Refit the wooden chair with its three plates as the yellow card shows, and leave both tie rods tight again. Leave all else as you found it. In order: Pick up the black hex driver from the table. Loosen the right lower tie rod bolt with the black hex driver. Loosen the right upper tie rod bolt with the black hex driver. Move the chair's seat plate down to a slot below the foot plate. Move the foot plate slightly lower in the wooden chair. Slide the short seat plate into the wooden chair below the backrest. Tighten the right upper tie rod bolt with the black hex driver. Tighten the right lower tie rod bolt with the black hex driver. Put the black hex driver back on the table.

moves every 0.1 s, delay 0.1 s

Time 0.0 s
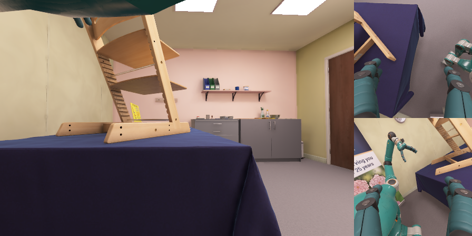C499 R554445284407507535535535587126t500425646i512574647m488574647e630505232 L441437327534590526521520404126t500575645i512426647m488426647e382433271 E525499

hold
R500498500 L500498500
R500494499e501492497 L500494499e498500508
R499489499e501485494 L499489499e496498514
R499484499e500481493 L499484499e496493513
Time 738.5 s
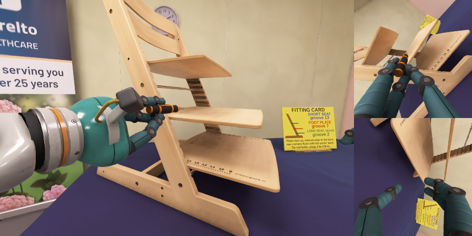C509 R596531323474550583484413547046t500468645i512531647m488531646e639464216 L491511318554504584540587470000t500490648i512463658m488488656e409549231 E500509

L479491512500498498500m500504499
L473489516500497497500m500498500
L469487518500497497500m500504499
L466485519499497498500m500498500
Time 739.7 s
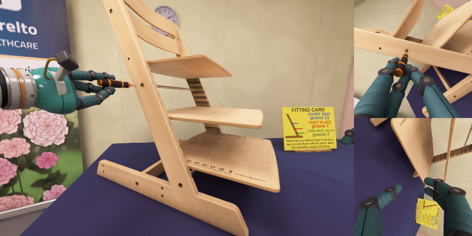C509 R596531323474550583484413547046t500468645i512531647m488531646e639464216 L459497340546500589551582473000t500490648i512463658m488488656e390534237 E500509

L502500507m500504499
L502499503m500498500
L501500501m500504499
Lm500498500
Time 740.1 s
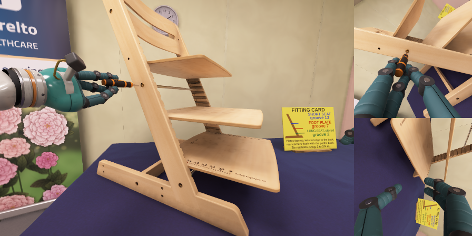C509 R596531323474550583484413547046t500468645i512531647m488531646e639464216 L460496343546500589551582473000t500490648i512463658m488488656e391532240 E500509

Lm500504499
Lm500498500
L501500500m500504499
L503499501m500498500
L504498502500499500500m500504499
L505498503m500498500
L505498503m500504499
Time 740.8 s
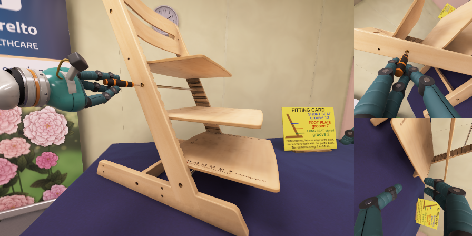C509 R596531323474550583484413547046t500468645i512531647m488531646e639464216 L461496343546500589551582474000t500490648i512463658m488488656e392533241 E500509

L503499503m500498500
L502500502m500504499
L501500502m500498500
Lm500504499
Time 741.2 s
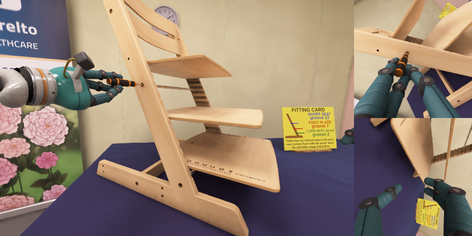C509 R596531323474550583484413547046t500468645i512531647m488531646e639464216 L462496344545500589551582474000t500490648i512463658m488488656e394533243 E500509

Lm500498500
Lm500504499
Lm500498500
Lm500504499
L500500501m500498500
L500500502m500504499
Lm500498500
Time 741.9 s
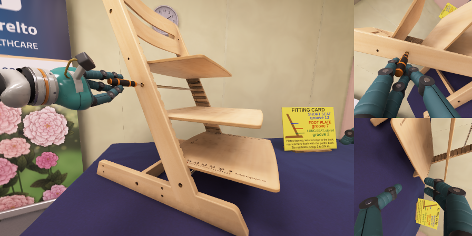C509 R596531323474550583484413547046t500468645i512531647m488531646e639464216 L462496345545500589551582474000t500490648i512463658m488488656e394533243 E500509

Lm500504499
Lm500498500
Lm500504499
Lm500498500
Lm500504499
Lm500498500
L500500501m500504499
L501500502m500498500
Lm500504499
Lm500498500
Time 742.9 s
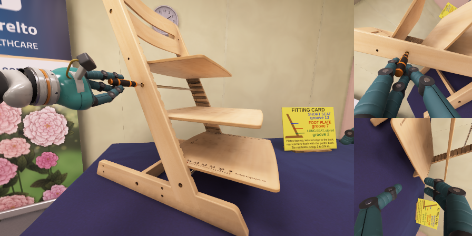C509 R596531323474550583484413547046t500468645i512531647m488531646e639464216 L463496346545500589551582474000t500490648i512463658m488488656e394533244 E500509

Lm500504499
Lm500498500
Lm500504499
Lm500498500
Lm500504499
L500500501m500498500
L500501503m500504499
L501500503499500500500m500498500
L501500502m500504499
Lm500498500
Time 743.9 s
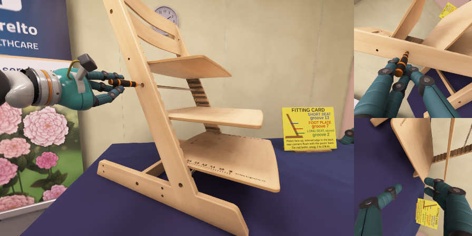C509 R596531323474550583484413547046t500468645i512531647m488531646e639464216 L463496346545500589551582474000t500490648i512463658m488488656e394533244 E500509

L501501502500500500500m500504499
Lm500498500
Lm500504499
Lm500498500
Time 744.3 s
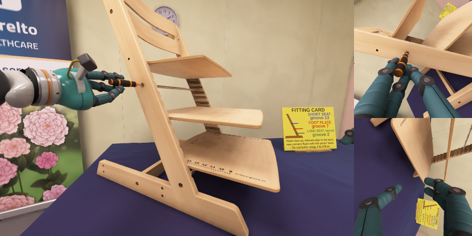C509 R596531323474550583484413547046t500468645i512531647m488531646e639464216 L463496346545500589551582474000t500490648i512463658m488488656e394533244 E500509

Lm500504499
L501501502m500498500
Lm500504499
Lm500498500
Lm500504499
Lm500498500
Lm500504499
Lm500498500
Lm500504499
Lm500498500
Lm500504499
Lm500498500
Lm500504499
Lm500498500
Lm500504499
Lm500498500
Lm500504499
Lm500498500
Lm500504499
Lm500498500
Lm500504499
Lm500498500
Lm500504499
Lm500498500
Lm500504499
Lm500498500
Lm500504499
Lm500498500
Lm500504499
Lm500498500
Lm500504499
Lm500498500
Lm500504499
Lm500498500
Lm500504499
Lm500498500
Lm500504499
Lm500498500
Lm500504499
Lt500463467m500498500
Lm500504499
Lm500498500
Lm500504499
Lm500498500
L502501502m500504499
L502501503m500498500
L502501504m500504499
Lm500498500
Lm500504499
Lm500498500
Lm500504499
Lm500498500
Lm500504499
L503500503497500497500m500498500
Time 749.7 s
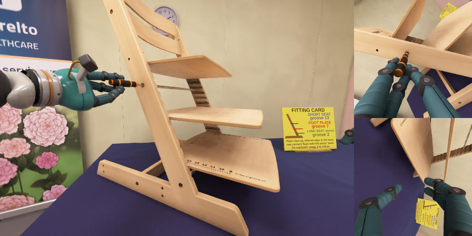C509 R596531323474550583484413547046t500468645i512531647m488531646e639464216 L463496346545500589551582474000t500490648i512462658m488489656e395533244 E500509

L503500503495500493500m500504499
L504500503493500490500m500498500
L504499503493500489500m500504499
L503500503495500492500m500498500
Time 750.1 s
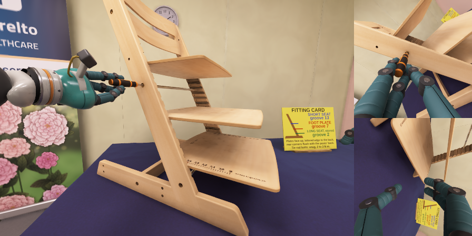C509 R596531323474550583484413547046t500468645i512531647m488531646e639464216 L463495346545500589560573469000t500490648i512462658m488489656e397535244 E500509

Lm500504499
Lm500498500
Lm500504499
Lm500498500
L503500503497500497500m500504499
L503499503494500493500m500498500
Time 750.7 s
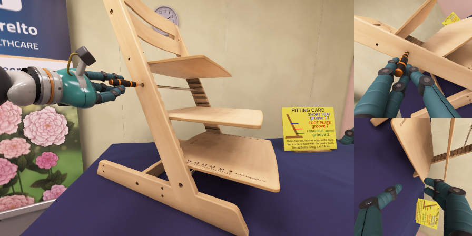C509 R596531323474550583484413547046t500468645i512531647m488531646e639464216 L464495346545500589565569467000t500490648i512462658m488489656e399536244 E500509

L503499503493500490500m500504499
L504499503493501489500m500498500
L503500503495501493500m500504499
L502500504497500497500m500498500
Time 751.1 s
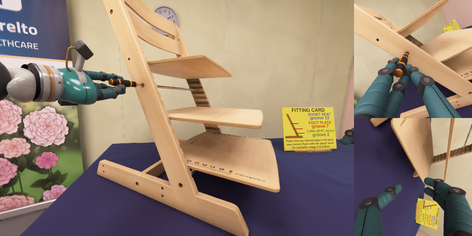C509 R596531323474550583484413547046t500468645i512531647m488531646e639464216 L464494345546501589573556461000t500490648i512462658m488489656e402538244 E500509

L502501504m500504499
Lm500498500
Lm500504499
L502500504498500497500m500498500
L503499503495500493500m500504499
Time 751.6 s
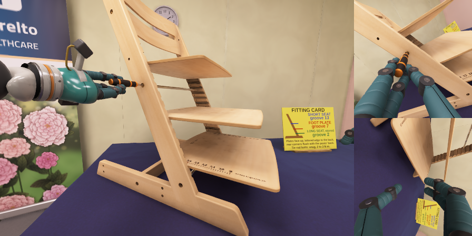C509 R596531323474550583484413547046t500468645i512531647m488531646e639464216 L464494345546502589574554461000t500490648i512462658m488489656e403539245 E500509

L503499503493500490500m500498500
L503499503493501489500m500504499
L503500503495501492500m500498500
Lm500504499
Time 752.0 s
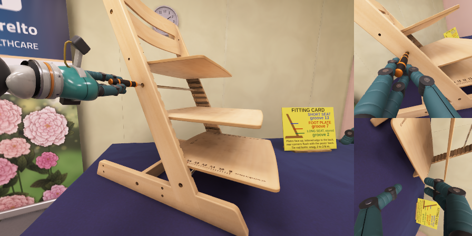C509 R596531323474550583484413547046t500468645i512531647m488531646e639464216 L465494345546502589581540457000t500490648i512462658m488489656e407540245 E500509

Lm500498500
Lm500504499
Lm500498500
L502500504497500497500m500504499
L503499504495500493500m500498500
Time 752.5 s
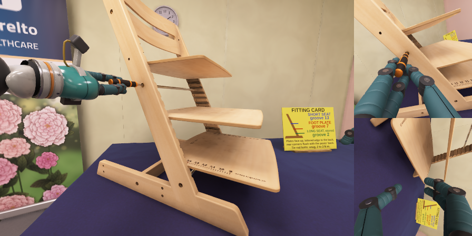C509 R596531323474550583484413547046t500468645i512531647m488531646e639464216 L465493345546502589582537456000t500490648i512462658m488489656e408541245 E500509

L503498503493500490500m500504499e507500504
L503499503493500489500m500498500
L503499504495501492500m500504499
Lm500498500
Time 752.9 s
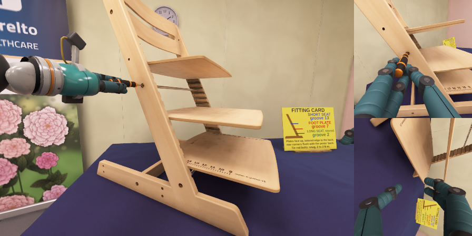C509 R596531323474550583484413547046t500468645i512531647m488531646e639464216 L465493345546503589586521454000t500490648i512462658m488489656e411542245 E500509

Lm500504499
Lm500498500
Lm500504499
L503500504497500497500m500498500
L503499504495500493500m500504499
L503498503494501490500m500498500
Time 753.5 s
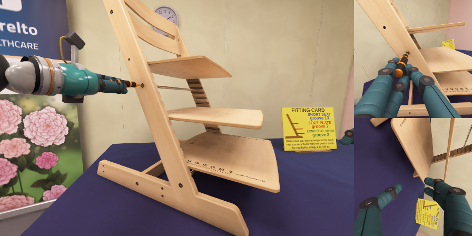C509 R596531323474550583484413547046t500468645i512531647m488531646e639464216 L465492345546503589587516454000t500490648i512462658m488489656e412543246 E500509

L503499503493501489500m500504499
L502499504495501492500m500498500
Lm500504499
L502501504499500500500m500498500
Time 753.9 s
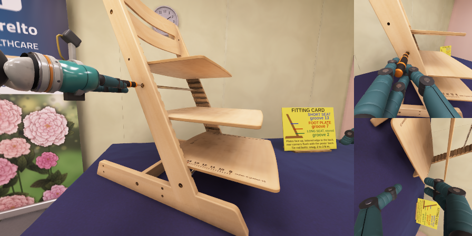C509 R596531323474550583484413547046t500468645i512531647m488531646e639464216 L465491345547503588588500453000t500490648i512462658m488489656e416544246 E500509

Lm500504499
Lm500498500
Lm500504499
L502500504497501497500m500498500
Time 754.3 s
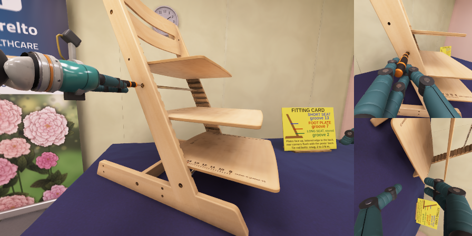C509 R596531323474550583484413547046t500468645i512531647m488531646e639464216 L465491345547504588588500453000t500490648i512462658m488489656e416544247 E500509

L502499504495501492500m500504499
L502499504494500490500m500498500
L502499504493500489500m500504499
L502499504495501492500m500498500
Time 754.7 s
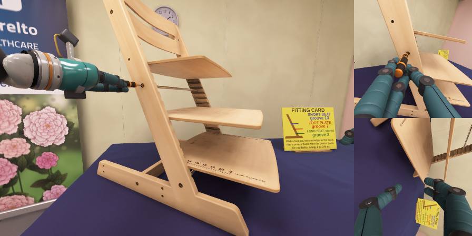C509 R596531323474550583484413547046t500468645i512531647m488531646e639464216 L465491345548504588587487453000t500490648i512462658m488489656e419544247 E500509

Lm500504499
Lm500498500
Lm500504499
Lm500498500
L502501503m500504499
L501500502m500498500
Lm500504499
Lm500498500
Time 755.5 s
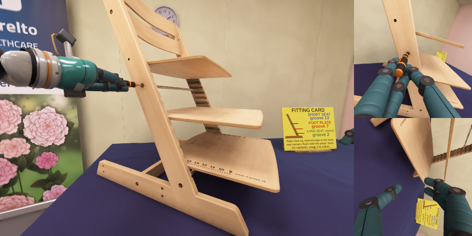C509 R596531323474550583484413547046t500468645i512531647m488531646e639464216 L465490345548504587586481453000t500490648i512462658m488489656e420544247 E500509

Lm500504499
Lm500498500
Lm500504499
Lm500498500
Lm500504499
L500500501m500498501
L499500499m500504499
L500501498m500498500
L501501497m500503499
Lm500498500
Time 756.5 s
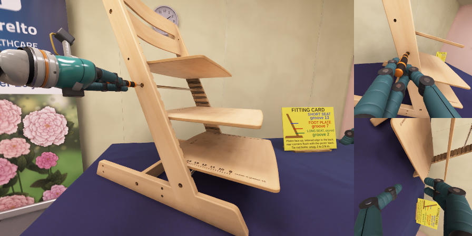C509 R596531323474550583484413547046t500468645i512531647m488531646e639464216 L465490344549504587586481453000t500490648i512462658m488489656e420544247 E500509

L501500499m500504499
L501500501m500498500
L501500502m500504499
L502500502m500498501
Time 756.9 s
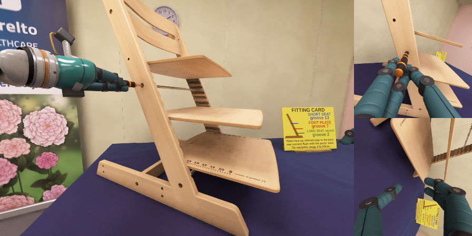C509 R596531323474550583484413547046t500468645i512531647m488531646e639464216 L465490344549504587586481453000t500490648i512462658m488489656e420545247 E500509

L502500502m500504499
L501500502m500498500
Lm500503499
Lm500498500
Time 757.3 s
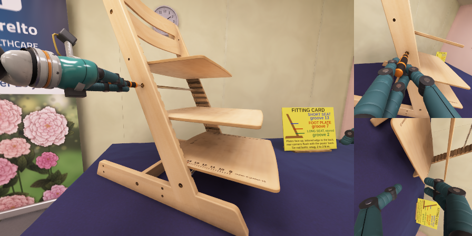C509 R596531323474550583484413547046t500468645i512531647m488531646e639464216 L466490344548504587586481453000t500490648i512462658m488489656e420545247 E500509

Lm500504499
Lm500498500
L502500502500500500500m500504499
Lm500498501
Lm500504499
Lm500498500
Lm500503499
L501499502m500498500
Lm500504499
Lm500498500
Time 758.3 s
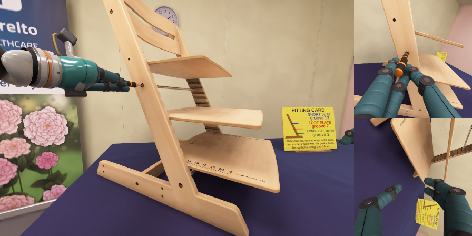C509 R596531323474550583484413547046t500468645i512531647m488531646e639464216 L466490344548505588586481454000t500490648i512462658m488489656e421545247 E500509

Lm500504499
Lm500498501
Lm500504499
Lm500498500
Lm500503499
Lm500498500
Lm500504499
Lm500498500
L502499502m500504499
Lm500498501
Lm500504499
Lm500498500
Lm500503499
Lm500498500
Lm500504499
Lm500498500
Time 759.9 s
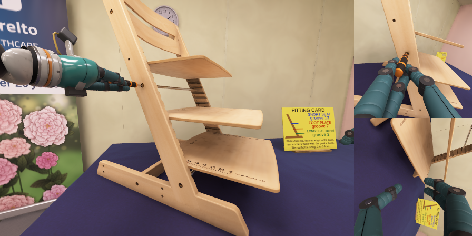C509 R596531323474550583484413547046t500468645i512531647m488531646e639464216 L466490344548505588586481454000t500490648i512462658m488489656e421544248 E500509

Lm500504499
Lm500498501
Lm500504499
L502499501m500497500
Lt500464468m500503499
Lm500498500
Lm500504499
Lm500498500
Lm500504499
Lm500497501
Lm500504499
Lm500497500
Lm500503499
L502500502m500498500
L503500503m500504499
Lm500498501
Lm500504499
Lm500497500
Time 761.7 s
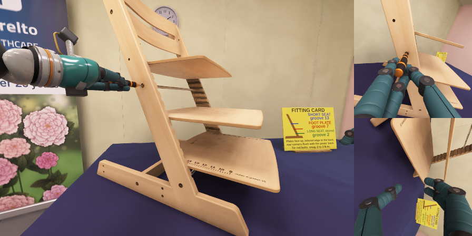C509 R596531323474550583484413547046t500468645i512531647m488531646e639464216 L466490344548505588587481454000t500490648i512462658m488489656e421545248 E500509

Lm500503499
Lm500498500
Lm500504499
Lm500498501
L502500504502501503500m500504499
L502502504505501508500m500497500
L502503503506501511500m500503499
L502503503506501511500m500498500
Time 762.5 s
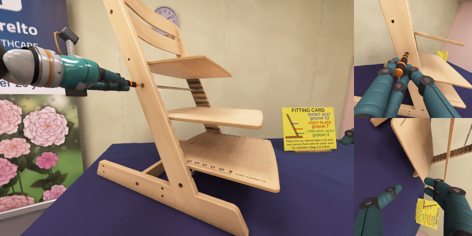C509 R596531323474550583484413547046t500468645i512531647m488531646e639464216 L466490344547504588588487453000t500490648i512462658m488489656e420544248 E500509

L502502503505501508500m500504499
Lm500498501
Lm500504499
Lm500497500
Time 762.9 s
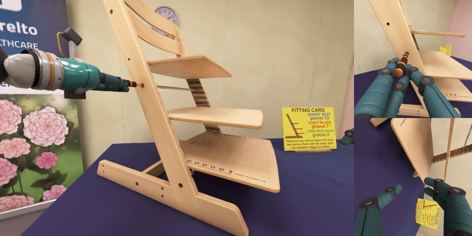C509 R596531323474550583484413547046t500468645i512531647m488531646e639464216 L466491344547504588588500453000t500490648i512462658m488489656e417544247 E500509

Lm500503499
L502501504502501503500m500498500
L502502504504501508500m500504499
L502503504506501511500m500498501
L502503504506501511500m500504499
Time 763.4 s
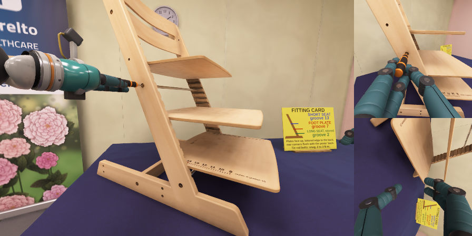C509 R596531323474550583484413547046t500468645i512531647m488531646e639464216 L466491344547504588588506453000t500490648i512462658m488489656e415543247 E500509

L502503504504501508500m500497500
Lm500503499
Lm500498500
Lm500504499
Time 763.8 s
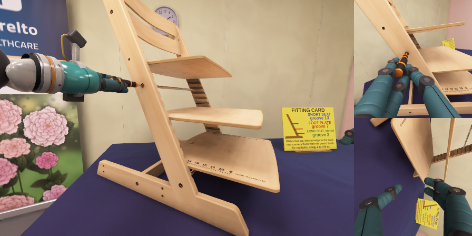C509 R596531323474550583484413547046t500468645i512531647m488531646e639464216 L466492345546504589587519454000t500490648i512462658m488489656e413542246 E500509

Lm500498501
L502501504502501503500m500504499
L502502504505501508500m500497501
L501503504506501511500m500503499
L501502504506501511500t500464469m500497500
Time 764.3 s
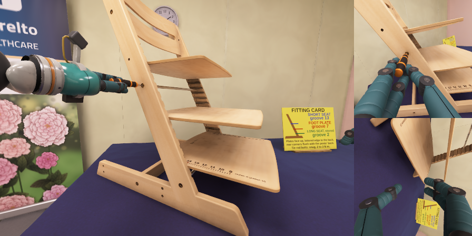C509 R596531323474550583484413547046t500468645i512531647m488531646e639464216 L466493345546503589585527455000t500490648i512462658m488489656e411542246 E500509

L502502504504501508500m500503499
L502501504m500498500
Lm500504499
Lm500497501
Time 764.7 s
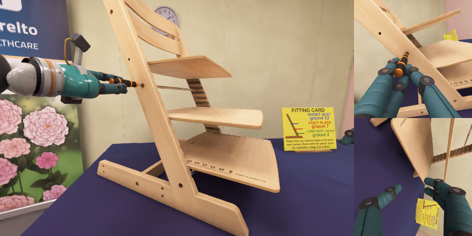C509 R596531323474550583484413547046t500468645i512531647m488531646e639464216 L465493345546503589582537456000t500490648i512462658m488489656e408541246 E500509

Lm500504499
L502501504502501504500m500497501
L501502504505501508500m500503499
L501502505506501511500m500497500
L501502504506501511500m500503499e487492503
L501501504504500508500m500498500e490493502
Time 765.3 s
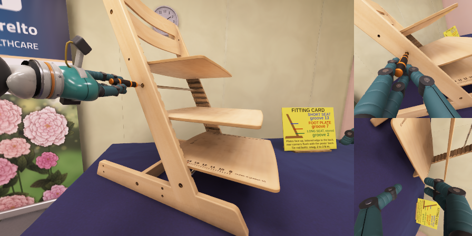C509 R596531323474550583484413547046t500468645i512531647m488531646e639464216 L465494345546502589578547459000t500490648i512462658m488489656e406540245 E500509

L502500504m500504499e496496502
Lm500497501e499497502
L502501504500501500500m500504499
L502500504t500465469m500497501
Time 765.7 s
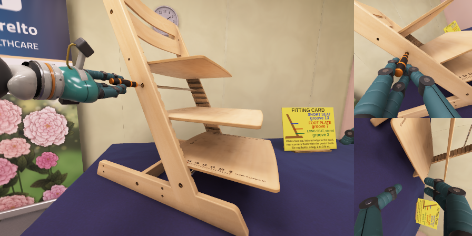C509 R596531323474550583484413547046t500468645i512531647m488531646e639464216 L465494345545502589575554461000t500490648i512462658m488489656e403538245 E500509

Lm500503499
Lm500497500
L502500504502501504500m500503499
L501501504504501508500m500497501
L501502505506501511500m500504499
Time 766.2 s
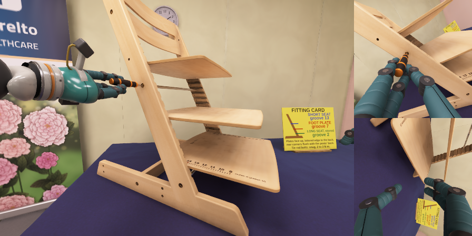C509 R596531323474550583484413547046t500468645i512531647m488531646e639464216 L465494345546502589573556461000t500490648i512463658m488489656e402538245 E500509

L501502505506501511500m500497501
L501501504504500508500t500465470m500503499
Lm500497501
Lm500503499
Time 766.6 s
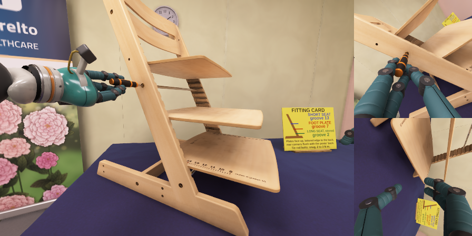C509 R596531323474550583484413547046t500468645i512531647m488531646e639464216 L464495346545501589565568466000t500490648i512463658m488489656e399536245 E500509

L502500504500501501500m500497500
Lm500503499
Lm500497501
Lm500504499
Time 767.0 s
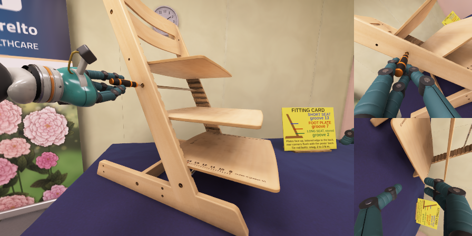C509 R596531323474550583484413547046t500468645i512531647m488531646e639464216 L464495346545502589564569467000t500490648i512463658m488489656e399536245 E500509

L502500504502501503500m500497501
L501501505504501508500t500466470m500503499
L500502505506500511500m500497501
L500501505506500511500m500503499
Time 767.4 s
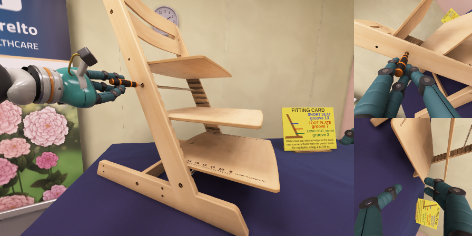C509 R596531323474550583484413547046t500468645i512531647m488531646e639464216 L464495346545501589558575470000t500490648i512463658m488489656e397535245 E500509

L501501505504501508500m500497501
Lt500466471m500503499
Lt500462473m500497501
Lt500463473m500503499
